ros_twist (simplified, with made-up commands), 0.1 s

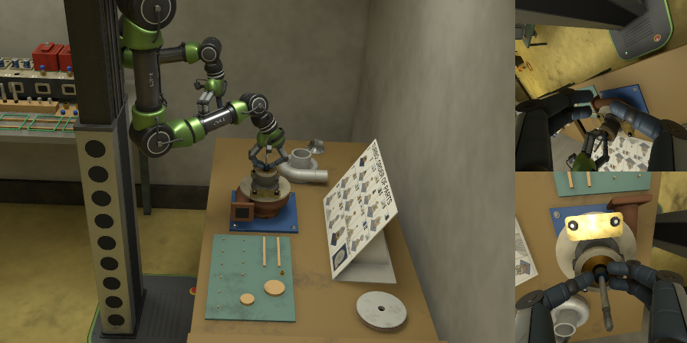R 411 -34 176, -9 0 -100, -100 0 9, 16, tips 0 -17 129, 12 16 131, -12 16 130. L 212 133 263, -15 -57 -81, 50 66 -56, 21, tips 0 19 129, 12 -18 131, -12 -19 130. Base. Camera 341 -1667 1184, 2 85 -53, 100 0 4

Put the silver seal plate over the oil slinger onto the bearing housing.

right_twist: {linear: {x: -0.001, y: 0.000, z: 0.052}, angular: {x: 0.00, y: 0.00, z: 0.00}}
right_gripper: {position: 0.016}
right_thumb: {thumb_x: 0.000, thumb_y: 0.000, thumb_z: 0.000}
right_index: {index_x: 0.000, index_y: 0.000, index_z: 0.000}
right_middle: {middle_x: 0.000, middle_y: 0.000, middle_z: 0.000}
left_twist: {linear: {x: 0.000, y: 0.000, z: 0.000}, angular: {x: 0.00, y: 0.00, z: 0.00}}
left_gripper: {position: 0.021}
left_thumb: {thumb_x: 0.000, thumb_y: 0.000, thumb_z: 0.000}
left_index: {index_x: 0.000, index_y: 0.000, index_z: 0.000}
left_middle: {middle_x: 0.000, middle_y: 0.000, middle_z: 0.000}
cmd_vel: {linear: {x: 0.000, y: 0.000}, angular: {z: 0.00}}
